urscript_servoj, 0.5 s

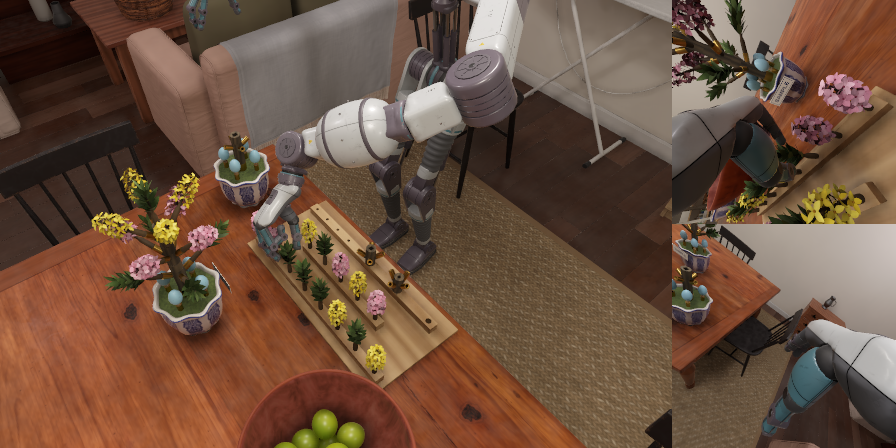R joints -23 67 43 129 65 -73 24, 469 -504 1114, 0 0 -100, 100 0 0, 119, tips 21 -14 152, 30 130 154, 6 130 155. L joints 95 35 -116 90 34 -68 66, 788 239 888, 4 50 -87, -100 7 0, 22, tips 21 -28 153, 22 -87 154, 9 -54 84. Torso joints 551. Base. Camera 1184 900 1866, -42 -50 -76, -75 66 -1
servoj([-0.4047, 1.1747, 0.7540, 2.2594, 1.1339, -1.2715, 0.4107]) # right
rq_move(0) # right
set_thumb([0.021, -0.014, 0.152]) # right
set_index([0.030, 0.130, 0.154]) # right
set_middle([0.006, 0.130, 0.155]) # right
servoj([1.6645, 0.6105, -2.0193, 1.5656, 0.5908, -1.1878, 1.1520]) # left
rq_move(208) # left
set_thumb([0.021, -0.028, 0.153]) # left
set_index([0.022, -0.087, 0.154]) # left
set_middle([0.009, -0.054, 0.084]) # left
set_torso([0.551])
set_base([0.000, 0.000, 0.0000])

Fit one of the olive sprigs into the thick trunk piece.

servoj([-0.4039, 1.1742, 0.7570, 2.2615, 1.1345, -1.2734, 0.4112]) # right
servoj([1.7649, 0.7329, -1.9536, 1.7295, 0.7167, -1.1706, 1.1241]) # left
rq_move(240) # left
set_thumb([0.021, -0.032, 0.153]) # left
set_index([0.022, -0.084, 0.154]) # left
set_middle([0.009, -0.055, 0.083]) # left
set_base([0.000, 0.000, 0.0001])
